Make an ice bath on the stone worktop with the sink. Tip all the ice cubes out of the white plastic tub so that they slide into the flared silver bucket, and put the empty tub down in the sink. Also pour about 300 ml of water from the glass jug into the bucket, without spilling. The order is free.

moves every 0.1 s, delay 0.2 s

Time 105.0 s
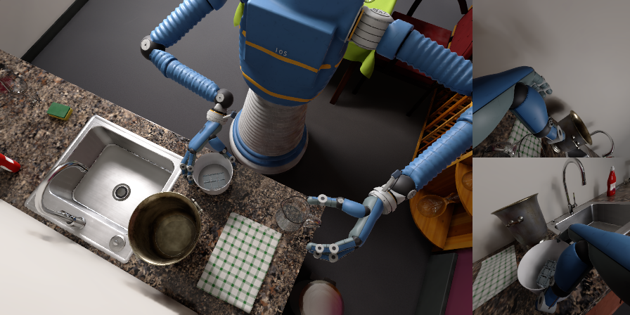C568 R472816353529563428407499463154t526481694i537671696m507673695r478671692e402778487 L561749290401515508508501600120t527498699i537352700m507352700r478352694e703714392

Ri500491503m500497501
Rt500505501i500489503
Rt500506501i499488504
hold
Rt500507502i499489504m500499501
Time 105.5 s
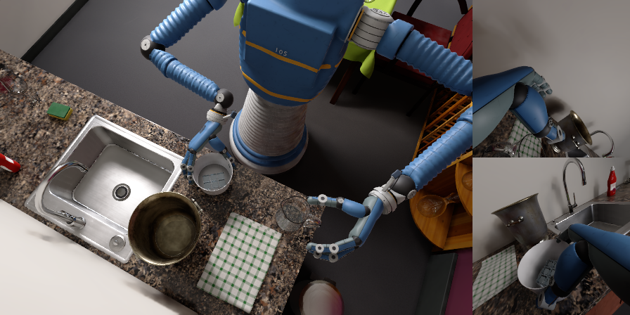C568 R472816353529563428407500463154t527485695i537671695m507670696r478669693e402778487 L561749290401515508508501600120t527498699i537352700m507352700r478352694e703714392

hold
Rt500509502i500486505
hold
Rt500511502i499485504m500499500
hold
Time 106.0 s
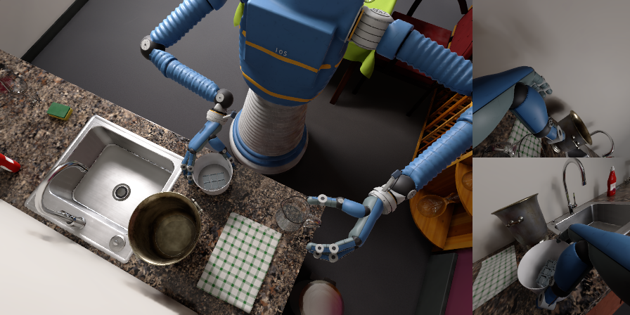C568 R472816353529563428407499463154t526484695i537673695m507669697r478669693e402778487 L561749290401515508508501600120t527498699i537352700m507352700r478352694e703714392

R500497501t500512502i499485504m500498500
R499487501t500513503i499485505
R499474501500501499500
R498457500501502498500e498485487
R498445500502503497500t502514503i500486504e499481482
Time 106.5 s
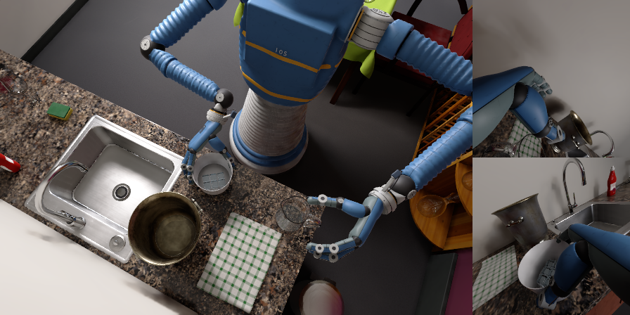C568 R471814353529563428407500463154t525484695i536671696m507667697r478669693e402777486 L561749289401515508508501600120t527498699i537352700m507352700r478352694e703714392

R497436499503505495500t503517504i500488504m500498501r500498500e501478476
R496431498503508493500e503475470
R496429497504510491500e505473466
R496428496504511490500t503521505i500484505m500496502r500497500e509472462
R495427496505512490500e512470460
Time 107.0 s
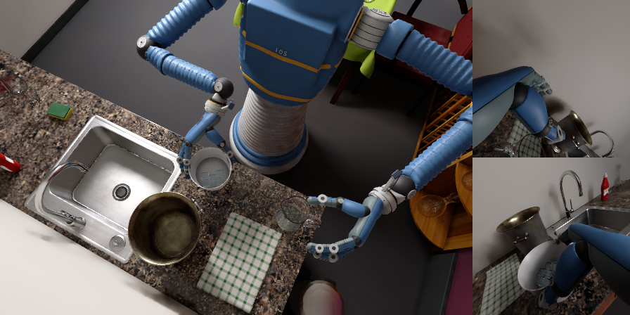C568 R470791352528564428405509471154t525483695i536667698m507665698r478667693e402768478 L561749290401515508508501600120t527498699i537352700m507352700r478352694e703714392

R495427495505512489500e510459460
R495427495505512489500e505440462
R494427493505513488500e501422466
R494428489504513488500e503412470
R494431483504514487500e505409475 Le494498494
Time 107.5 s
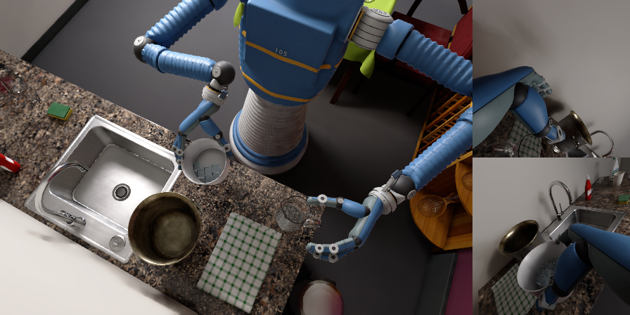C568 R468764350525565428404525489154t525481695i536667698m507662700r478664693e404750463 L561749289401515508508501600120t527498699i537352700m507352700r478352694e703714392

R494441471504514485500e512413477
R495453459503515484500e518420478
R494465447501515483500e525439475
R495473440500514483500
R495479437499514483500
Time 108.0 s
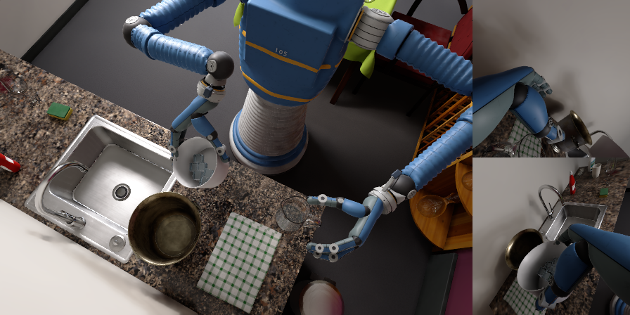C568 R466743336524564427411545511154t525481695i537668698m507662700r478664693e409717454 L561749290401515508508501600120t527498699i537352700m507352700r478352694e703714392

R496483436498514483500
R497486435497514484500
R497487435497514484500e553497459
R497488437497514485500
R497489441497514486500
